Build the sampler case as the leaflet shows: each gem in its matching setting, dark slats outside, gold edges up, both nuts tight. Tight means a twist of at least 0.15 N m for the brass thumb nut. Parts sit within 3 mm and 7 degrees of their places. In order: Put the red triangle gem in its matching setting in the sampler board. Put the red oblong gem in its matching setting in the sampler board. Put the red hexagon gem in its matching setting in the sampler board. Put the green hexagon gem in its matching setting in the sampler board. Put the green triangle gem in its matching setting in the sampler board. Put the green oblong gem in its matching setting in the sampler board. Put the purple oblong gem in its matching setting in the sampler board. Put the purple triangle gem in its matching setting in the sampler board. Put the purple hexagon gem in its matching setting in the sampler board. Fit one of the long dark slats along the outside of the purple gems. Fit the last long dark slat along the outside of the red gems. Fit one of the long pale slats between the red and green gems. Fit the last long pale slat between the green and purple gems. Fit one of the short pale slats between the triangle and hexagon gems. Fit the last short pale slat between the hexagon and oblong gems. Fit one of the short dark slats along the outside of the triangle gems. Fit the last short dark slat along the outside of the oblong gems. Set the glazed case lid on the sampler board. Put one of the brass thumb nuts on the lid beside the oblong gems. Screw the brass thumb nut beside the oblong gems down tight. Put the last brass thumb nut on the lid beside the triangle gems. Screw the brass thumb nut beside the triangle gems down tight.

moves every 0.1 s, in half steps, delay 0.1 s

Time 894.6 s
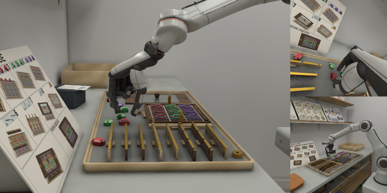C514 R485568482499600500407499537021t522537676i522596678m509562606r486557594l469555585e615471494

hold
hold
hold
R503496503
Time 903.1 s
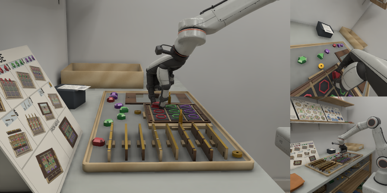C514 R511571521497600503445496584015t520540678i522590679m509562594r486560584l470558576e630465501

Rt501493499i499506499m500500503r500499503l500498503
Rt502494499i500504499r499501505l501497504
Rm499500503r499501505l501498504
R503496500t502499500m499500503r500500503
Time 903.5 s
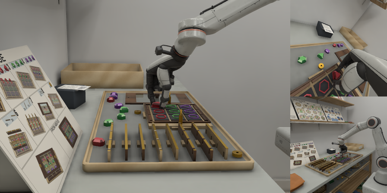C514 R511571521497600503445496584023t520535676i521595678m510562597r486559587l470556579e630465501

R503484500t502500500m500500503r500500503l500500502
R501468499500498500500m500500503r500499502l500500502
R496440490500490500500t500503500m500500503r500499502l500500502
R489418475500480500500m500500503l500501502
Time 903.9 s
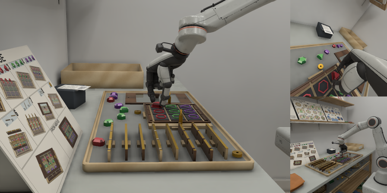C514 R511568521497600503445496583023t522534676i521596678m509562600r486559591l470555583e631464501

R477414452500462500500m500500503r500499502
R467426431499442499500m500500503
R460450415499430499500r500499501l501500500
R456474408500426500500
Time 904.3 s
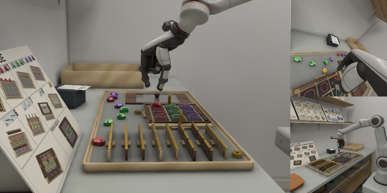C514 R506551511497600502424496564021t522537676i521596678m509562604r486558594l469556585e637463501

R459490414499430501500
R465496425496436501500
R466498429496440501500
R465498431496442501500
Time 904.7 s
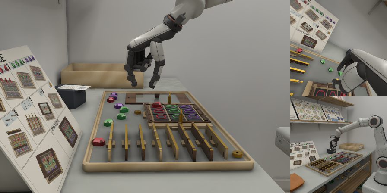C514 R497548492498600502401498517021t522537676i521596678m509562605r486557594l470556585e633464500

R465500431496442501500
R465500431494442503500
R466500429494442500500
R465500428496440501500
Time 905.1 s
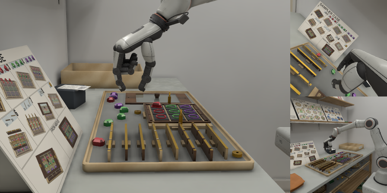C514 R489548476498600501404498472021t522537676i521596678m509562605r486557594l470556585e623467499

R462504422496436501500
R462508419496434499500
R466522427496440499500
R470534436494448500500
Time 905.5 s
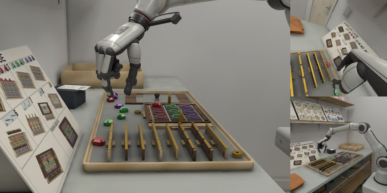C514 R481548459499600501428499430021t522537676i521596678m509562605r486557594l470555585e605478497

R472538441496454499500
R476546448497460500500
R480556458497466500500
R482558465497470500500
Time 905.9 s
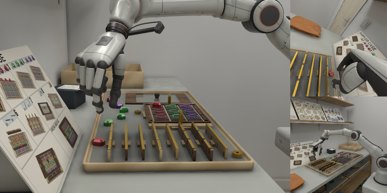C514 R474556446499600500458499409021t522537676i521596678m509562605r486557594l470555585e587496493

R489550475499478499500
R496538487499488499500
R500518497
hold
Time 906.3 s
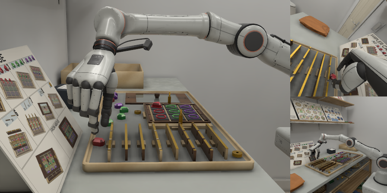C514 R471567440499600499474499403021t522537676i521596678m509562605r486557594l470555585e577513490

hold
hold
R501510504
R500518506
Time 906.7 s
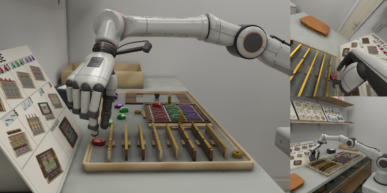C514 R471568440499600498474498403021t522537676i521596678m509562605r486557594l470555585e577513490

R500518506
R500512503
R501516501
R503522500
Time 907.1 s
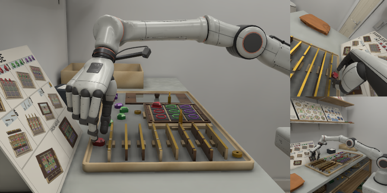C514 R471572441499600498474498403021t522537676i521596678m509562605r486557594l470555585e577513490

R503518500
R501508501
R503502503
hold
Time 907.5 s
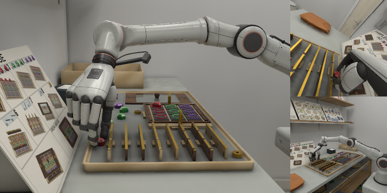C514 R471576440499600498474498403020t522537676i521596678m509562605r486557594l470555585e577513490

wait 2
Rt500503500i500496500
hold
Ri500496500
Rt500504500i500495500
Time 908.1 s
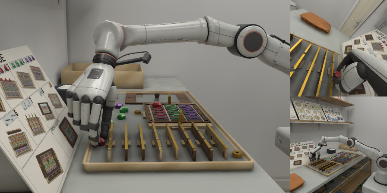C514 R471576441499600499474499403018t522538676i522593678m509562605r486557594l470555585e577512490

hold
Rt499504500i500495500
Rt499505500i500495500
Rt499506500i500495500
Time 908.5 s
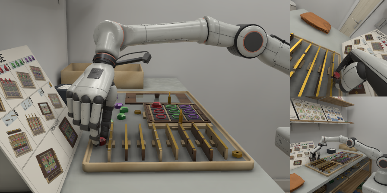C514 R471575441499600499474499403014t522539677i522589678m509562605r486557594l470555585e577512491

Rt500507500i501495500
Rt500508499i501495500
Rt500505498i500498499
Rt500508498i500495498m500500498r500500497l500500498
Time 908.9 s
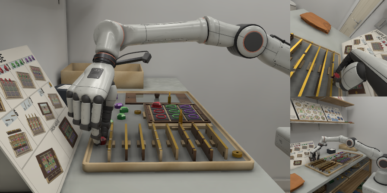C514 R471575441499600499474499403010t522542678i523584679m509562605r486557594l470555585e577512490

R501500499m500499495r500500496l501500496
R501498499r500500496
R500488500i501495499m500500495r500500496l501501496
R501476501m500500495r500500496l500501496
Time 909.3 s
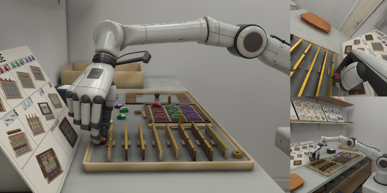C514 R471575440500600499474499403008t521543677i522584678m509561600r486557590l470556581e577513490

R504462504
R506448506499502499500m500501497r500501497l500501498
R511452511499508499500
R518476521500514500500
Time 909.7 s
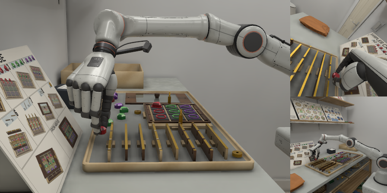C514 R471567441500600498473498404009t521543677i523584679m509562596r486557585l470557577e577513491

R524492527500518500500m500500499r499502499l500500499
R525496528500520500500
R531496537500524500500
R540496545500530500500
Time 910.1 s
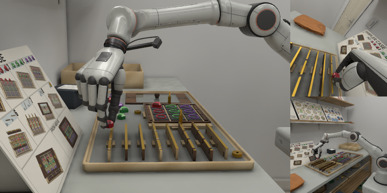C514 R476565447500600498459498409009t521543677i523584679m509563595r486559584l469557576e586497493

R545496551501534501500
R550496555501538501500
R557498565501546499500
R564498575501552499500
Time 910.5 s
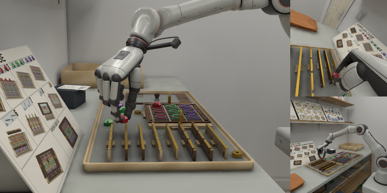C514 R486565458499600498435498424009t521543677i523584679m509563595r486559584l469557576e602480497

R572498580503556500500
R574498582503556500500
R571500582503556500500
R567500578503554497500
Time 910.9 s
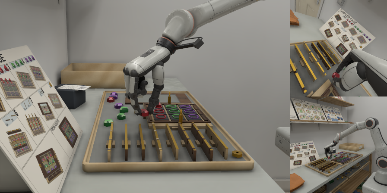C514 R501565476498600498409497458009t521543677i523584679m509563595r486559584l469557576e625466501

R557506562503544497500
R545514551504536499500
R528518534506522497500t502506498
R513516516504508496500
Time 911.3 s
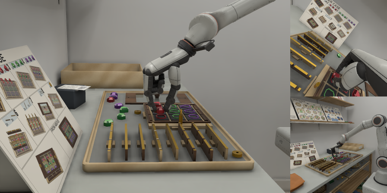C514 R513567489497600498401497490009t521543677i523584679m509563595r486559584l469557576e641462502

hold
R501504501
R501498501503500500500
hold
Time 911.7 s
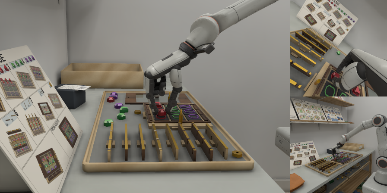C514 R514569490499600500400499491009t523543677i523584679m509563595r486559584l469557576e641462502

R500498500
hold
R503502503501502507500
R504504504501504516500
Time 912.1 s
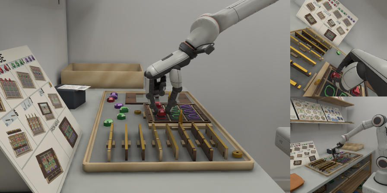C514 R513569490498600501400498492009t523543677i523584679m509563595r486559584l469557576e641462502

R503502503
R501502501500502506500t500505499
R501506501
R503508500500500500500
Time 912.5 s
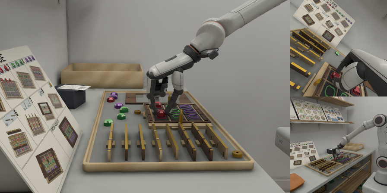C514 R513570491491600501401491494009t522543677i523584679m509563595r486559584l469557576e644461502

R500506500
hold
R501500501
hold
hold
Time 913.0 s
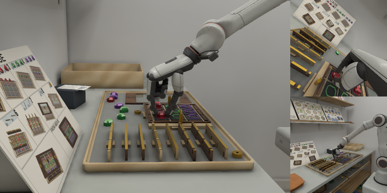C514 R513571491491600501401491494009t522543677i523584679m509563595r486559584l469557576e643461502

Rt500505499
Rt500502500i500498500
Rt500499500i500501500
Ri500501500
Rt500498500i500502500
Rt500497500i499503500
Rt500495500i499506500m500500501r500500501l500500501
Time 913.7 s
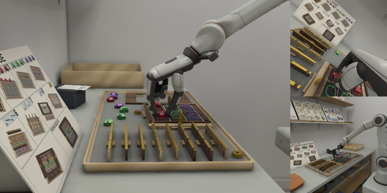C514 R513571491491600501401491494012t522541677i523585679m509563594r486559584l469557576e643461502

Rt500492499i499510499m500498505r500498504l501498503
Rt499494500m500498506r500498507l501498506
Rm499498505r500499507l501499506
Rt499495501i500501500m499500503r500500503
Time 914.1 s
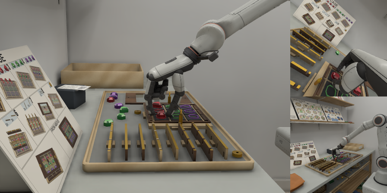C514 R513571491491600501401491494020t522537676i522595678m510561599r486557588l469555579e643461502

R503488500m500500503r500500503l501500502
R501476501t499494500m500501503l501500502
R500460503500502500500t499496500
R497454508500504500500t500503500m500501502
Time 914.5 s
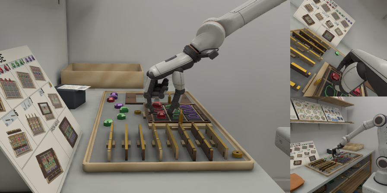C514 R513569491491600501401491494025t521532677i522596678m509560603r486557593l470555584e644461502

R482464527499514499500t500506500
R463484548499528499500
R445498569500542497500t500503500
R434498584500552497500
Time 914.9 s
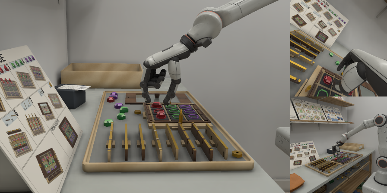C514 R509562496492600501400492505021t521536676i522596678m509561605r486557594l470555585e643461502

R425498595500556497500
R424498599501558499500
R424498599501560499500
R425498598501560499500
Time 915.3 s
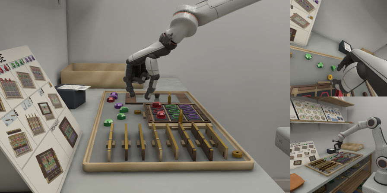C514 R493562516496600502411496545020t521537677i522596678m509561605r486557594l470555585e626466503

R425500598503558500500
R431500592501554501500
R436506584501548501500
R444516576503544500500
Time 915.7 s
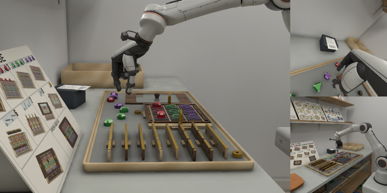C514 R478562536499600501438498578020t521537677i522596678m509561605r486557594l470555585e605478506

R451526564501540499500
R462526550501530501500
R475522534501518501500
R489510517501510501500
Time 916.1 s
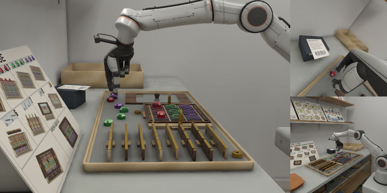C514 R467566551500600501463499593020t521537677i522596678m509561605r486557594l470555585e587495510

R499504504
hold
hold
R500508497500498500500
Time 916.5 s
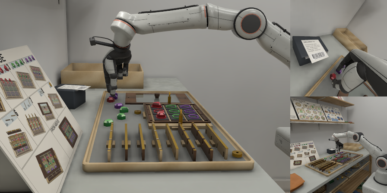C514 R465568553499600501467498595020t521537677i522596678m509561605r486557594l470555585e584499511

R501518496500496500500
R503518497
R501512499
R500514500
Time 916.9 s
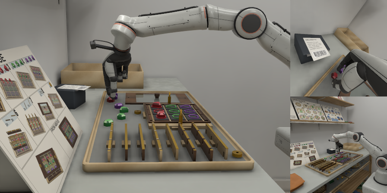C514 R465571552500600501466499594020t521537677i522596678m509561605r486557594l470555585e584499511

R503522500
R503518500
R503508500
R501502501501500501500
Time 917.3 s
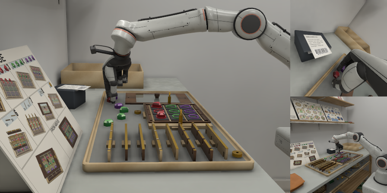C514 R465575552500600501466499594020t521537677i522596678m509561605r486557594l470555585e584500511

hold
hold
Rt500503500i499498500
R503502500t500505500i499496500
Ri500495500
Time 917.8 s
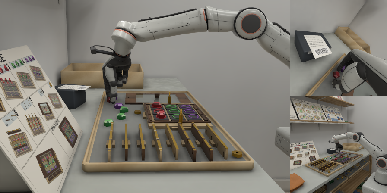C514 R465575552499600502466498594020t521537677i521595678m509561605r486557594l470555585e584499511

Rt500506500i500495500
R501502501t500506500i500495500
Rt500507499i500495500
Rt501507499i501494500
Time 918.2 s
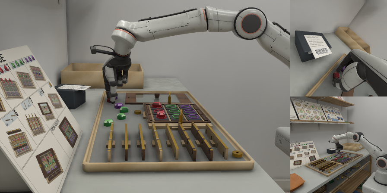C514 R465575552499600502466498594014t521540677i522589678m509561605r486557594l470555585e584499510

Rt501508499i501494500
Rt501505499i501496499r500500499l500500499
Rt501507498i501495498m500500496r500500496l500500496
hold
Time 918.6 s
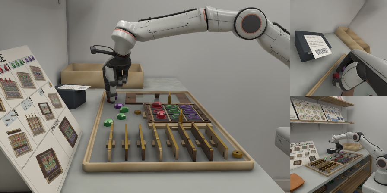C514 R465575552499600502466498594011t521541677i522587679m509561605r486557593l470555584e584499510

R503500500m500500495r500500496l501501496
R503494500i500496499m500500495r500500496l501501496
R501482501
R503468500m500500496r500501497l500501497
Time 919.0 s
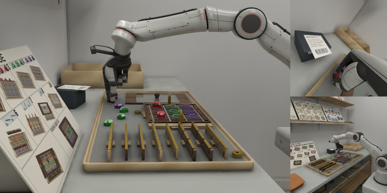C514 R465575552499600502466498594011t521542677i522587678m509562598r486557587l470556579e584499510

R506456497
R510448493500498500500m500501497r500502498
R525462477500494500500
R544482459500490500500
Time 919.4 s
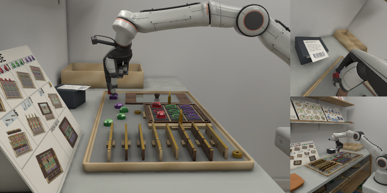C514 R466565551499600502465498593011t521542677i522587678m510563594r486559585l470557576e586497510

R561494442500486500500
R573496432500482500500
R579498426499480499500
R583498422499480499500
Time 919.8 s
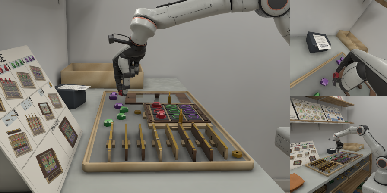C514 R480565538498600502454497588011t521542677i522587678m510563594r486559584l470557576e600481506

R583498422499482499500
R583500422500482497500
R582500424500480497500
R579500426497480497500
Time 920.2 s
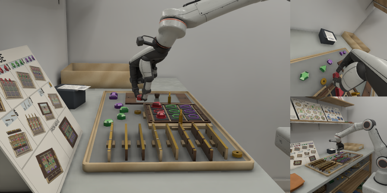C514 R498565520497600503441496581011t521542677i522587678m510563594r486559584l470557576e619469501

R569506436497484497500
R554514452497488497500
R532518470497492497500
R514514489
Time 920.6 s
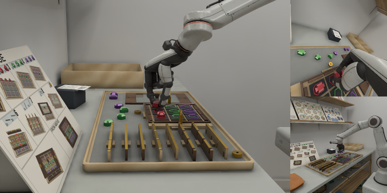C514 R511567508497600502432497573011t521542677i522587678m510563594r486559584l470557576e633464499

R503508497
hold
R501498501
hold
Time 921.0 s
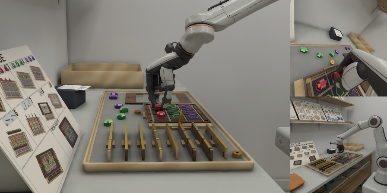C514 R512569507498600501432498573011t521542677i522587678m510563594r486559584l470557576e634464499

hold
hold
R500502500501510499500
R501506499503518500500
R501506499501514501500
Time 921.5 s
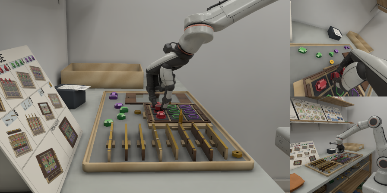C514 R512569507499600502435498576011t521542677i522587678m510563594r486559584l470557576e633464499

R503504500
R501504501
R501506501
R501506501
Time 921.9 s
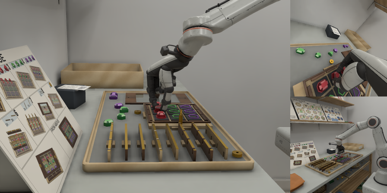C514 R512570507498600502439497579011t521542677i522587678m510563594r486559584l470557576e631464498

R503504500
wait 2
R501502501t501504499
Rt500501500i500498500
Rt500499500i500501500
Rt500499500i500501500
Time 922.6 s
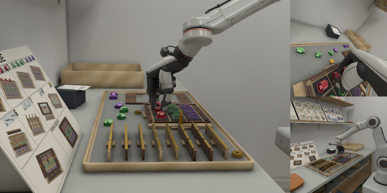C514 R512571506498600502439497579012t521542677i522588679m510563594r486559584l470557576e631464498

Rt500498500i500502500
Rt500497500i499503500
Rt500493500i499507499m500500502r500500501l500500501
Rt500492500m500498505r500498504l501498503
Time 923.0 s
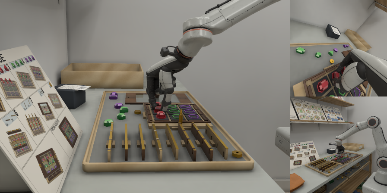C514 R512571507498600502439497579014t521541676i522591679m510563594r486559584l470557576e631464498

Rm500498506r500498507l501498506
Rt501495500i500501500m499498505r500499507l501499506
R503498500m499500503r500500503l500500504
R503488500t501497501m499500503r500500502l500500502
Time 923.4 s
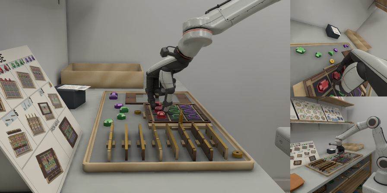C514 R512571507498600502439497579022t521535676i521596678m509560601r486557592l470555583e631464498

R500476500t500499501i500499500m500500503
R497464500t500504500m500501503
R492464497t500505500r500500501
R472476492500498500500m500501502l500500501
